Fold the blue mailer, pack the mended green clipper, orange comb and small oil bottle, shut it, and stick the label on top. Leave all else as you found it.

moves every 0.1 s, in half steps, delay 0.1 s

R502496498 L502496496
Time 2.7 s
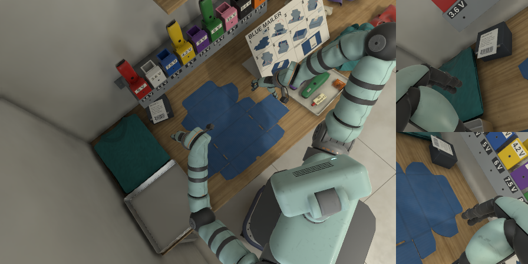C567 R520755387500600500412500548080t513490603i518589604m503590605e587657362 L439755340500600500588500452080t513510603i518411604m503411605e455749265

L500496496
L496496494 B499499498
L491496491500498500500 B498498497
L489496489 B497498495
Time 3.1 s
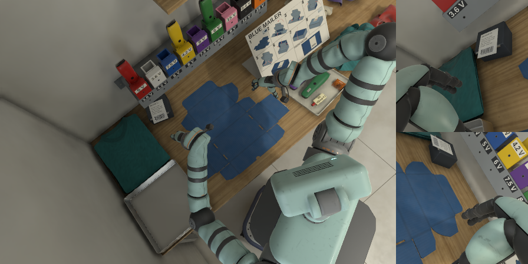C567 R520755387500600500413500549080t513490603i518589604m503590605e588656361 L439755340500600500588500452080t513510603i518411604m503411605e455749265

L487496487500498500500 B496497493
L482498481500496500500 B495496492
L478498480 B494496491
L472496478500496500500 B493496489
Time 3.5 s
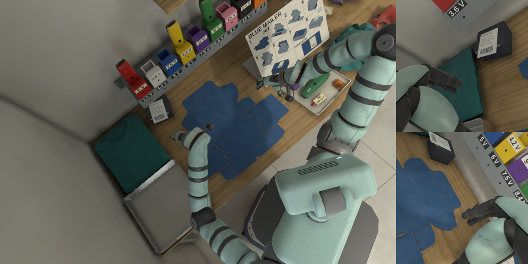C567 R526755388500600500414500551080t513490603i518589604m503590605e592656361 L439755340500600500588500452080t513510603i518411604m503411605e456750265

L468496475502494500500 B492495488
L466498473500494502500 B492494486
L465498471500494502500 B491493485
L461496469500492500500 B490493484
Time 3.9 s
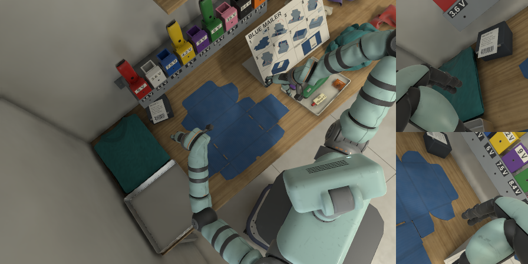C567 R535755389500600500416500554080t513490603i518589604m503590605e599656359 L439755339500600500588500452080t513510603i518411604m503411605e457750265

L457496467500492500500 B489492483
L455496466500494500500 B489492482
L455496464500492500500 B488492481
L451498462500492500500e475496470 B488491480
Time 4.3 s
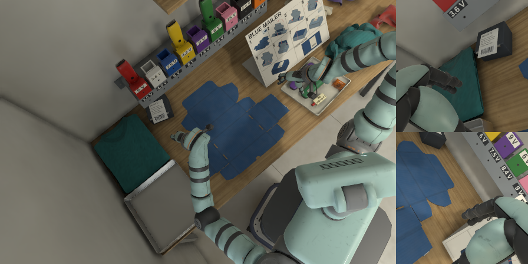C567 R547755390500600499419500558080t513490603i518589604m503590605e610656357 L439755339500600500588500452080t513510603i518411604m503411605e459751265

L449496460500492500500 B487491480
L449496462500492500500 B487491479
L449498460500492502500 B487491479
L446498458500490502500 B487490479
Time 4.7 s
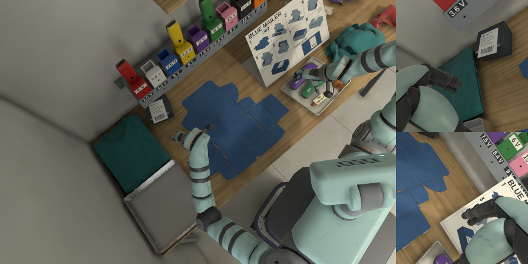C567 R562755390500600499423500563080t513490603i518589604m503590605e622656353 L439755339500600500588500452080t513510603i518411604m503411605e461751265

L444496458500490500500 B486490478
R500498496 L446496458500492500500 B486490478
L448498458500492500500 B486491478
L446498458500490500500 B486491478
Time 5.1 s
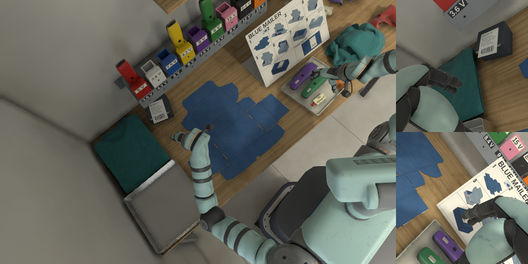C567 R578755390500600499427500568080t513490603i518589604m503590605e636657349 L439755339500600500588500452080t513510603i518411604m503411605e464750265

L444496458500490500500 B487490478
L447496460500492500500 B487490479
L449498464500492502500e479490470 B487491480
L451498464500492502500 B488492480
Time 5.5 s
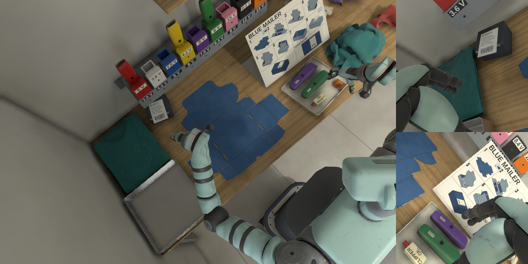C567 R593755388500600499432500573080t513490603i518589604m503590605e648657344 L439755339500600500588500452080t513510603i518411604m503411605e468750265

L453496462500492500500 B488492481
L453498464500492500500 B488492482
L455498468500494500500 B489492482
L459496469500494500500 B490492483
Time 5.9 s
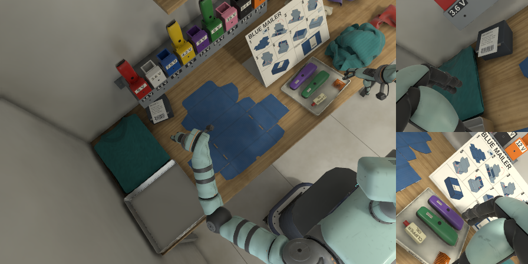C567 R607755385500600500436500577080t513490603i518589604m503590605e660657338 L439755339500600500588500452080t513510603i518411604m503411605e470748264

L463498471500494500500 B491493485
L466498475500494502500 B492494486
L466496477500494502500 B492495487
L470496476500494500500 B493495489
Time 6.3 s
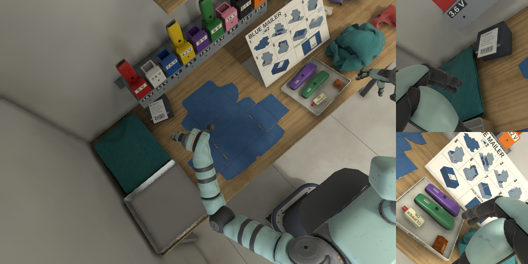C567 R617755383500600499440500580080t513490603i518589604m503590605e668657333 L439755339500600500588500452080t513510603i518411604m503411605e473747264

L476498480 B494495490
L481498484500498500500 B495496491
L483498487500496500500 B495497493
L487498489 B496498495
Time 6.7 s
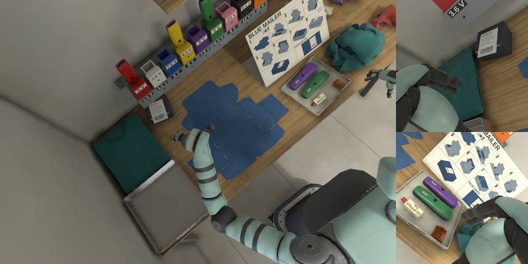C567 R624755381500600500442500582080t513490603i518589604m503590605e674657330 L439755339500600500588500452080t513510603i518411604m503411605e475747264

L491498491 B498498496
L493498493
hold
hold
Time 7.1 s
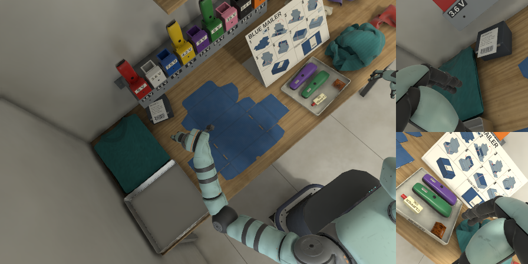C567 R626755381500600500443500582080t513490603i518589604m503590605e676657328 L439755339500600500588500452080t513510603i518411604m503411605e475746264

hold
hold
hold
R502504498e504512504 L502506498e505514508
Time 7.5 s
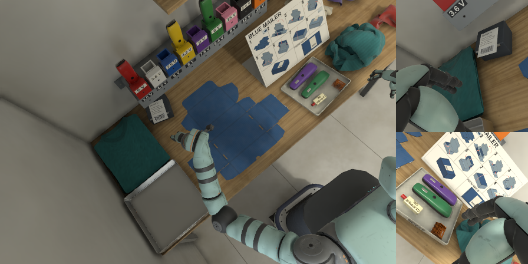C567 R626755381500600500443500582080t513490603i518589604m503590605e676657328 L439755339500600500588500452080t513510603i518411604m503411605e475746264

R500518500e510530505 L500520500e514540519
R500528500e510540503 L500528500e520558528
R500524500e500530498 L500522500e527558536
R502508498e484504495 L502506498e533542539
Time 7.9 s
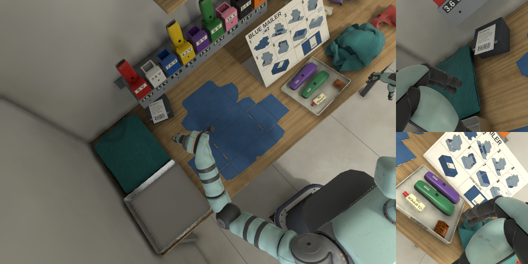C567 R626760381500600499443500582080t513490603i518589604m503590605e678662329 L439760339500600500588499452080t513510603i518411604m503411605e478754267

Re484492497 L502494496e524518526
R501494494 Le511502509
hold
hold
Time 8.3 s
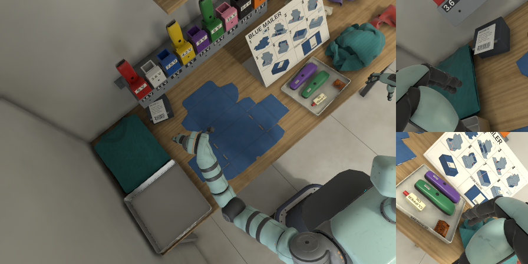C567 R626760381500600500443500582080t513490603i518589604m503590605e676662328 L439760339500600500588500452080t513510603i518411604m503411605e483760273

hold
R498498500
R495498506502498502500
R489498515506496503500
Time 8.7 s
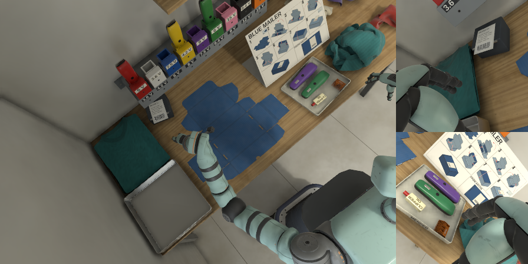C567 R626761381500600500443500582080t513490603i518589604m503590605e676662328 L439760339500600500588500452080t513510603i518411604m503411605e483760273

R484498523510492505500
R477496534513490507500
R469496543515490509500e536554541
R460496551517492509500e542572549
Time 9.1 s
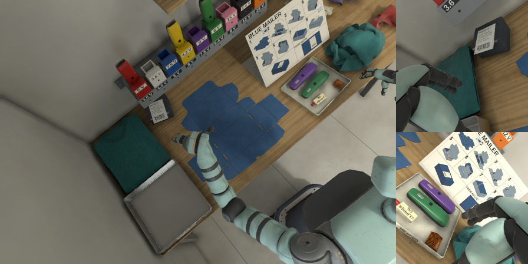C567 R621760388495600507438491578080t513490603i518589604m503590605e681668333 L439760339500600500588500452080t513510603i518411604m503411605e483760273

R453494558521492510500e541586555
R447494563523492512500e533598561
R439492565523492514500e525608564
R433492566523494516500
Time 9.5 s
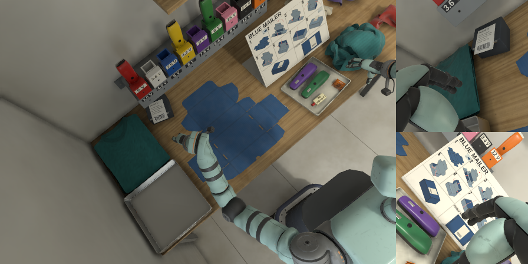C567 R610760402487597521435475571080t513490603i518589604m503590605e689685344 L439760339500600500588500452080t513510603i518411604m503411605e483760273

R427492564523498516500
R421494563521502514500
R416496557517504513500
R412500549513506511500e436636555
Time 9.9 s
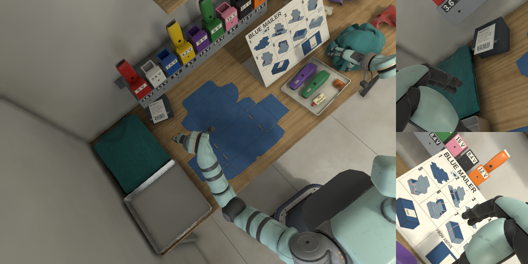C567 R593759417476591535438458566080t513490603i518589604m503590605e688713359 L439760339500600500588500452080t513510603i518411604m503411605e483760273

R407506538509506509500e418640547
R404510528505506508500e401628536
R399514514500504506500e388616525
R394518499496502502500e377604512
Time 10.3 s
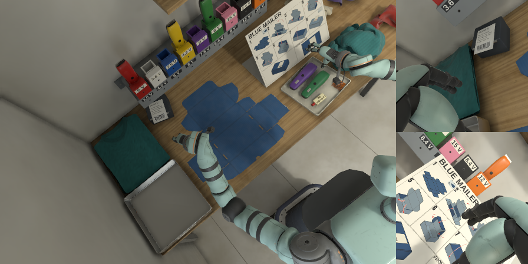C567 R572762426472588539443452567080t513490603i518589604m503590605e671741369 L439760339500600500588500452080t513510603i518411604m503411605e483760273

R392524485492500499500e372590501
R393522471490498495500e371572491
R396522458489494493500e376558482 L502498496
R402520452489492493500e384544476
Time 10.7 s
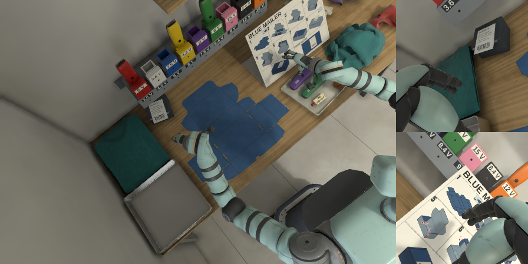C567 R549767422474591533441458569080t513490603i518589604m503590605e645760370 L439760339500600500588500452080t513510603i518411604m503411605e483760273

R411518445487490493500e395532471
R421514444489490491500e407522470
R433510445491490491500e421514470
R446508450493490493500e438508473
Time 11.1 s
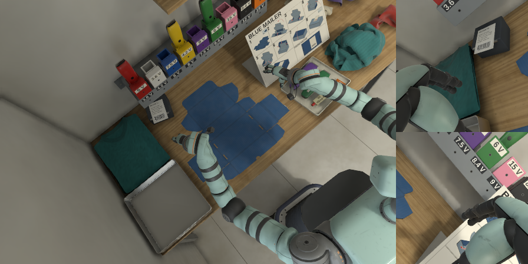C567 R530772410478595523434469568080t513490603i518589604m503590605e621768363 L439761339500600500588500452080t513510603i518411604m503411605e483760273

R461504461494492495500e454504480
R476502472496494496500e469502487
R489498485e483502493
R498496494
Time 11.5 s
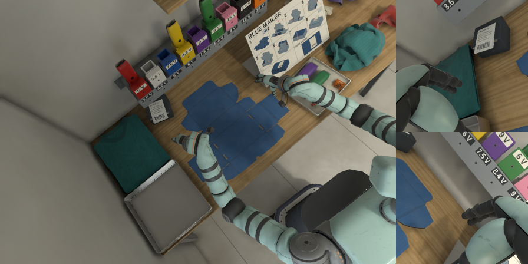C567 R522774402481597518429474565080t513490603i518589604m503590605e611769359 L439761339500600500588500452080t513510603i518411604m503411605e483760273

hold
hold
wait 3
R506496498
R506494498
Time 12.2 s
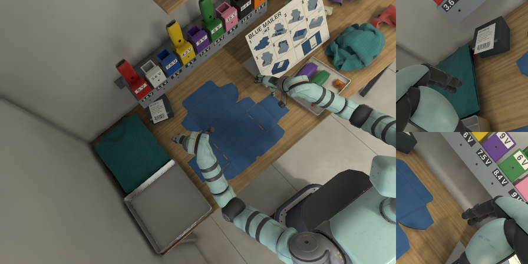C567 R522774402481597518429474565080t513490603i518589604m503590605e610769358 L439760339500600500588500452080t513510603i518411604m503411605e483760273

hold
hold
R500498500 L502498500500502500500
R493498511t500503501i500498501m500499500 L497504510504510504500t500498501i500502501m500501500
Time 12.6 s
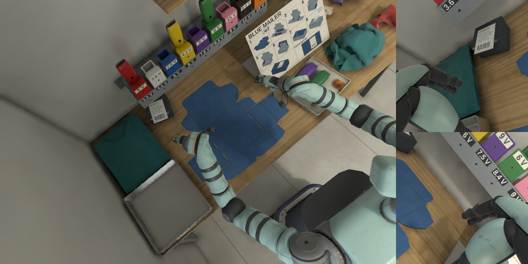C567 R522773402481597518429474565080t513490603i518589604m503590605e610770358 L439761339500600500588500452080t513510603i518411604m503411605e483760273

R488500519t500510503i500494502m500496501 L492510519507520507500t500490503i500506502m500503501
R486504521t500504501i500496501m500495500 L490518521509526509500t500496501i500504501m500505500
R484506521t500505501i500495501 L492526521509526507500t500496501i500503501m500503500
R486510519i500498500m500496500 L492530519509526507500t500489502i500507502m500505500
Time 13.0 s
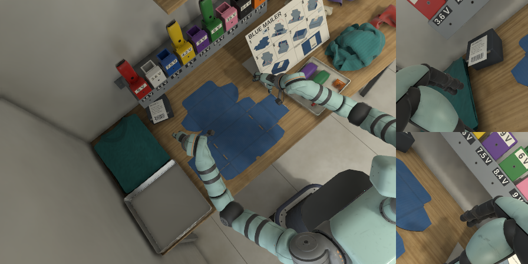C567 R519775406481597517429474565076t513496605i518584606m503586606e608767359 L436764344495600505579507439076t513504605i518416606m503414606e481760269

R487512517t500503500i500500499m500496500 L493534517511526509500t500497500i500500499m500503500
R489516515i500503499m500495500 L493538515511526509500m500504500
R489518515t500502499i500501498 L493540515509526507500t500502498i500500498m500504499
R491520513t500502499i500497498m500495500 L495544512509526507500t500500499i500502499m500504500
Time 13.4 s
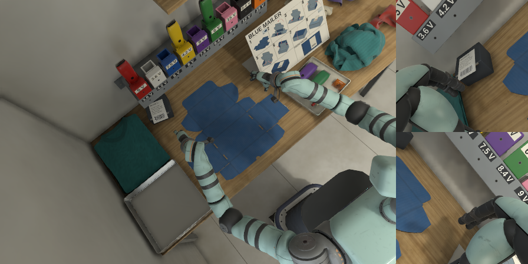C567 R516778410481597518429474565068t513499605i517579607m503581605e606765360 L434773348491599513565515425069t513500605i518419606m504418605e480763263

R493524513t500503500i500507498m500495500 L495548510511524507500t500498499i500504500m500505500
R495528510t500505500m500495500 L495548508511524507500t500496500i500506500m500505500
R495530508t500505500m500495500 L497550508509522507500t500495500i500506500m500505500
R497542506m500496500 L497558506504514506500t500495500i500505500m500505500
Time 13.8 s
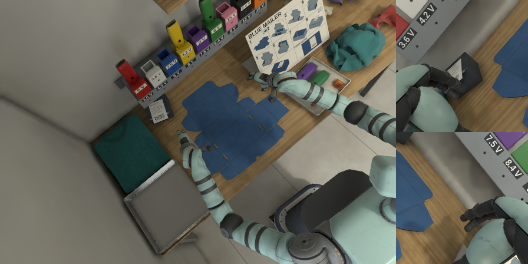C567 R513785413481597518429474565065t513503605i518586605m504575605e604764360 L432784351489597521548524416061t513498604i518424605m504424605e480766259

R499556506t500504500m500495500 L497566506t500496500m500501500
R499572506t500502500i500497501m500499500 L498572504t500486500i500509500m500505500
R498578504t500512499i500490502m500496499 L500572502t500497500i500503500m500503500
R502548500t500502500i500495500m500499500 L500544502t500490500i500507500m500505500
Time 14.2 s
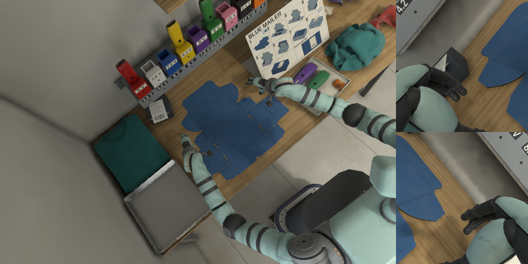C567 R512799415481597518429474565059t513507605i518585605m504571605e603765358 L431800352488597523545525414047t513489605i518431605m504428605e483769259

R504512500i500492499 L502512500t500503500i500498500m500501500
Rt500497500i500493499 Lt500503500
Rt500499500
R502496498t500512499i500496501m500496499
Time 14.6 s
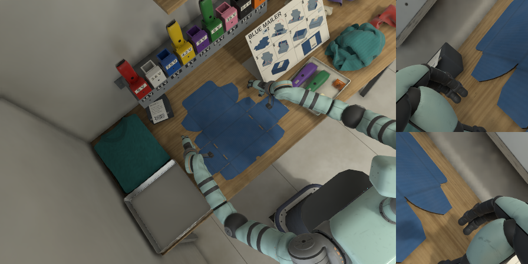C567 R512803415481597518429474565050t513509604i517575605m504570605e603766357 L431804352488597523545526414046t513489605i518431605m504430605e484770259

Rt500499500i500499500m500499500
Rt500498500i500497500m500501500 L502494498
Rm500502500 L504492498
hold
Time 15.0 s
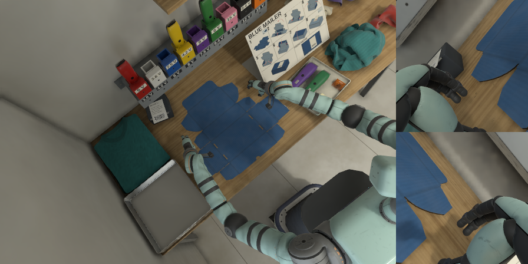C567 R512804415481597518429474565047t513511604i517571606m504569605e602766357 L431804352488597523545526414048t513491605i518430605m504430605e484770259

hold
hold
R502518498 L504518502
R500538498 L506538503
R498538494 L508536501
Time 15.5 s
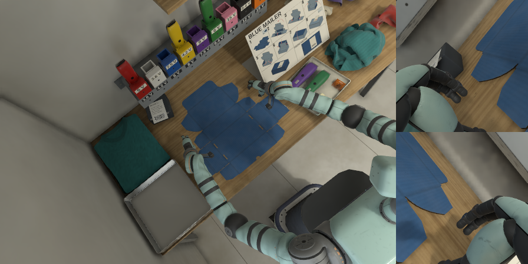C567 R512805415481597518429474565048t513509604i517570606m504570605e602766357 L431805353488597522545525414048t513491605i518430605m504430605e484770260

R501528488 L510526497
R512514477 L521512486
R523506464 L532504473
R533504457t501495500 L535504465t501504500
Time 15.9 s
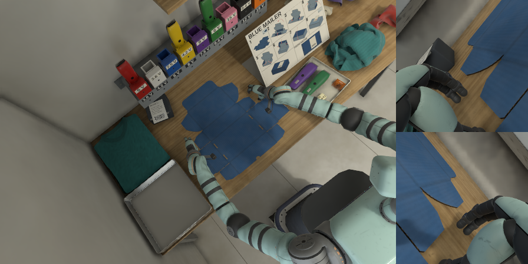C567 R512811413481597518429474565044t512513604i517570606m504570605e602768355 L434811352488597523545526414045t512488604i518430605m504430605e486773259

R538502453t501493501 L535502461
R542502448t501492501 L536502455t501507500
R546502444t501491501e554540475 L540502451t501509500
R549504440t501490500e556538471 L542502446t501509500
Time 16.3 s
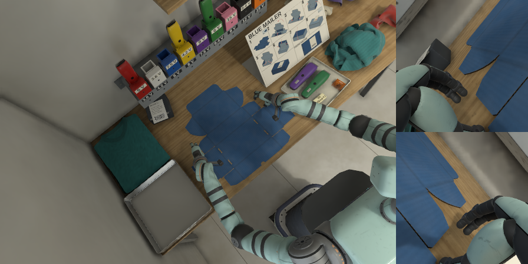C567 R520811403481597518429474565044t512514604i517570606m504570605e612778350 L441811344488597523545526414043t513486604i518430605m504430605e489779248

R549504440t501490500 L544502446t500510500
R549504442t500489500 L542502446t500510500
R547504442 L540502449t500510500
R544504446t500490500 L538504453
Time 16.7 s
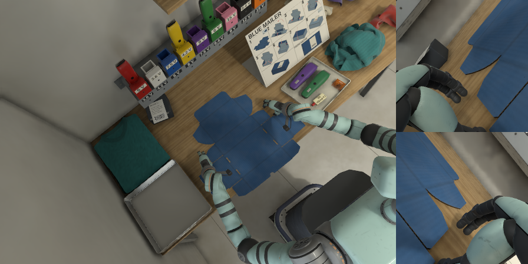C567 R530811390481596518429474565046t513511604i517570606m504570605e624786342 L450811333488597523545526414046t513489604i518430605m504430605e494784236

R540506453t500490500 L535504457t500509500
R535506459t500490500 L529504463
R527502468 L524500472
R517486489498506500500t500489499 L517482491500506500500
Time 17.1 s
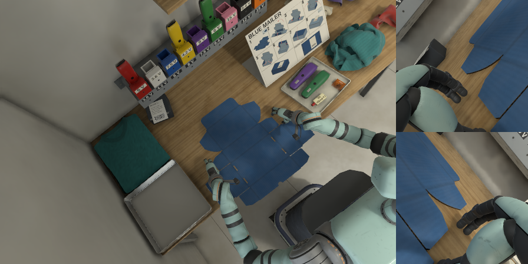C567 R538811380481597518429474565047t513510605i517570606m504570605e632791335 L457811324488597523545526414047t513490604i518430605m504430605e499786226

R508468505492514503500t500494499i500501499 L514464505500512502500t500509500i500499500m500499500
R503464514477520508500t500509500i500497500m500498500e474496504 L519462510491522507500t500501500
R501476518459522511500t500520499i500492499m500496499e480486524 L531470507481532512500t500496500i500498500m500498500
R500484520453522514500t499504500i500499500m500499500e478486524 L544476502475536514500t500494500
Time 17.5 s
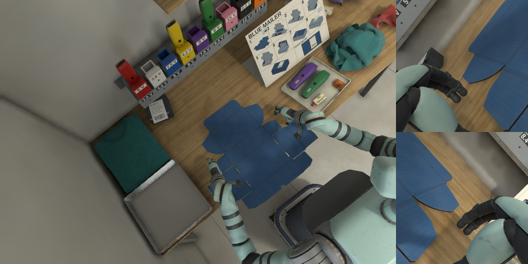C567 R540807379480597511436479574053t513504604i517570605m504570605e630792333 L461806323488597521536524410057t513499604i518430605m504430605e496784225

R502486520453522514500t500501500i500499500m500499500e478486522 L554480498473538516500t500497500i500498500m500498500
R500488520451522514500t500495500i500504500m500502501e480486524 L563484491473540516500t500499500
R498490520451524514500t500498500e489480535 L569484488473540516500t500501500i500498500m500498500
R498492520453524514500e489482531 L573488486471538516500
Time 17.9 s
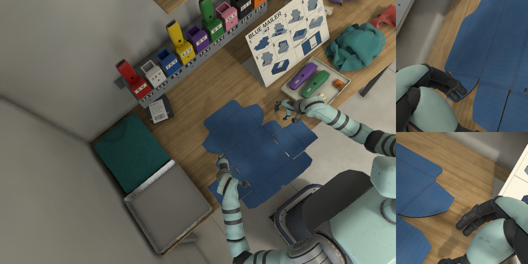C567 R539804383469593479451503587044t513511604i517567605m504568605e625789338 L471802323480598506506508401054t513495604i518428605m504428605e488779226

R498492522453522514500m499500500e482486520 L575490488471538516500t500502500i500498500m500498500
R496494520453522514500m500499500 L573492490471540514500m500498500
R494496521453524514500i500499500 L570496492471540514500t500502500i500498500m500498500
R492498521453524514500e492480529 L566498495473540516500i500498500m500498500
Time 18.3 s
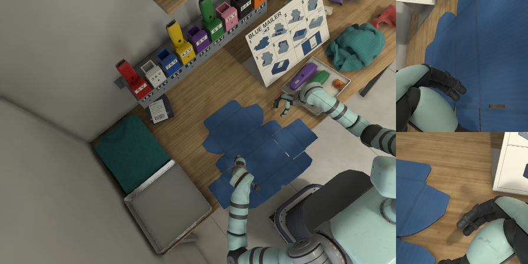C567 R537803387454576454465531588046t513510604i517569605m503569605e622786343 L487801320467594494478486404057t513496604i518426605m504426605e484775232

R492498523453522514500t500501500e497478532 L566500499473538516500t500502500i500498500m500498500
R492498523453522514500 L566504501471538516500i500498500m500498500
R490500523453524514500 L564506501471540516500t500502500i500498500m500498500
R488502523453524514500 L562508501473538514500t500502500m500498500
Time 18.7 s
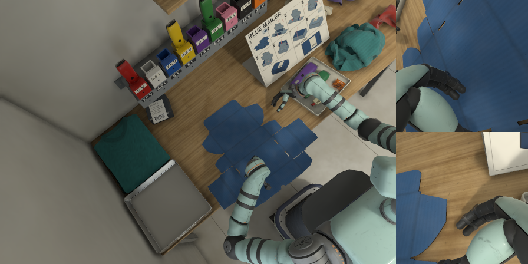C567 R534802392438550440475559576045t513511604i517568605m504568605e620782348 L500801319452587486454462420061t513498604i518424605m504424605e482773243

R488500521457522512500 L560510501475536514500e517500563
R493498511475512508500 L538504501485522509500
R498498500492504503500
hold
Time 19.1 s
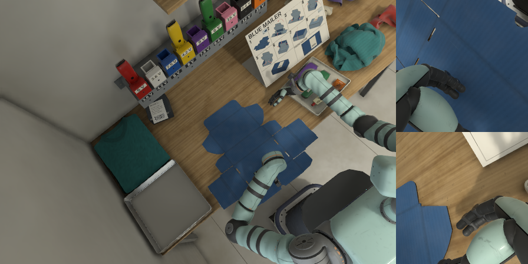C567 R531802396426526438479578559045t513511604i517568605m504568605e616779350 L511803320439578486442444441064t513499604i518422605m504422605e484772255

L500498496500500498500
R502496498
B499500500
B491500499
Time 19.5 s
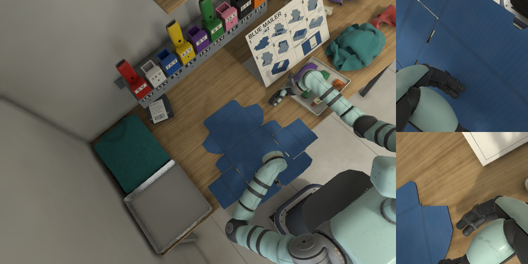C567 R531802396426526439479578559045t513511604i517568605m504568605e616779350 L511803320440579486441444441064t513499604i518422605m504422605e484772256

B478500497
B469500496
B472500497
B485500499
